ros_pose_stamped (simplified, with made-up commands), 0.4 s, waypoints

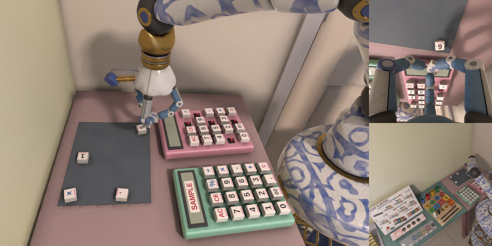R 532 -112 66, 0 0 -100, -37 -93 0, 23, tips 0 -19 132, 17 9 133, -18 9 133. Base. Camera 561 385 505, -16 -73 -67, -99 11 11
pose: {position: {x: 0.5318, y: -0.1119, z: 0.0664}, orientation: {x: -0.982, y: 0.188, z: 0.000, w: 0.002}}
gripper: {position: 0.0231}
thumb: {thumb_x: 0.0000, thumb_y: -0.0192, thumb_z: 0.1316}
index: {index_x: 0.0173, index_y: 0.0091, index_z: 0.1325}
middle: {middle_x: -0.0178, middle_y: 0.0090, middle_z: 0.1328}
base: {forward: 0.0000, left: 0.0000, turn_left: 0.000}

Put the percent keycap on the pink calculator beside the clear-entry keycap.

pose: {position: {x: 0.4804, y: -0.1211, z: 0.0664}, orientation: {x: -0.863, y: 0.505, z: 0.004, w: -0.001}}
gripper: {position: 0.0199}
thumb: {thumb_x: 0.0000, thumb_y: -0.0192, thumb_z: 0.1315}
index: {index_x: 0.0150, index_y: 0.0087, index_z: 0.1316}
middle: {middle_x: -0.0150, middle_y: 0.0085, middle_z: 0.1314}
base: {forward: 0.0000, left: -0.0003, turn_left: -0.001}
